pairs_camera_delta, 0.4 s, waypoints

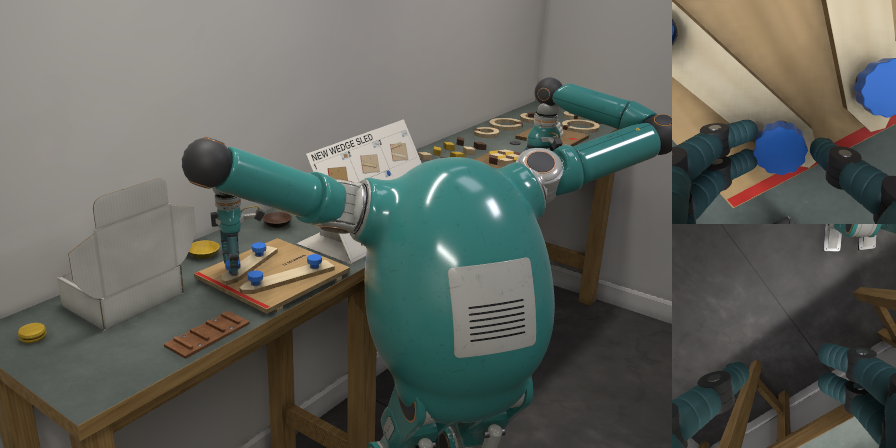R 546 -124 2031, 0 92 40, -96 11 -25, 49, tips 0 -34 146, 12 32 147, -12 32 147. L -246 93 1804, 1 92 40, 23 38 -90, 37, tips 0 27 145, 12 -27 147, -12 -26 146. Base. Camera 865, 0 -92 -40

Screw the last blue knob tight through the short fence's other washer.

R: position x=+0 y=+0 z=+0 grip=+1 thumb thumb_x=+0 thumb_y=+0 thumb_z=+0 index index_x=+0 index_y=+0 index_z=+0 middle middle_x=+0 middle_y=+0 middle_z=+0 | L: position x=+0 y=-1 z=+1 rotation rx=-0.8 ry=-45.5 rz=-19.6 grip=+2 thumb thumb_x=+0 thumb_y=+0 thumb_z=+0 index index_x=+0 index_y=+1 index_z=+0 middle middle_x=+0 middle_y=-1 middle_z=+0 | base forward=+0 left=+0 turn_left=+0.0
